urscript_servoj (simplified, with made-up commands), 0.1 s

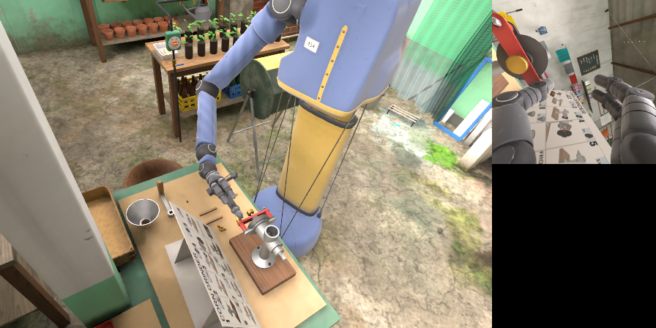R joints 22 31 -51 98 -3 26 61, 751 90 1103, 40 86 30, 23 -42 88, 71, tips 0 -48 176, 15 45 178, -15 45 178. Torso joints 919. Base. Camera 1257 466 1964, -57 -39 -72, -64 76 9
servoj([0.3852, 0.5482, -0.8978, 1.7122, -0.0449, 0.4558, 1.0584])
rq_move(137)
set_thumb([0.000, -0.048, 0.176])
set_index([0.015, 0.045, 0.178])
set_middle([-0.015, 0.045, 0.178])
set_torso([0.919])
set_base([0.000, 0.000, 0.0000])

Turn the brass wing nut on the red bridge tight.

servoj([0.3848, 0.5477, -0.8977, 1.7102, -0.0421, 0.4566, 1.0545])
rq_move(143)
set_thumb([0.000, -0.044, 0.176])
set_index([0.015, 0.046, 0.178])
set_base([0.000, 0.000, -0.0001])
